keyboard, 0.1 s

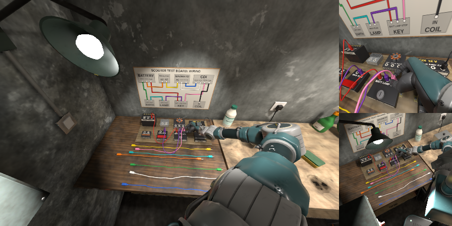R 112 659 547, -71 70 6, 5 -3 100, 0, tips 18 36 124, 16 57 125, 7 44 63, -10 42 56, -22 42 51. Base. Camera 717, 0 66 75, 100 0 0

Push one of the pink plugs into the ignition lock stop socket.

> d1
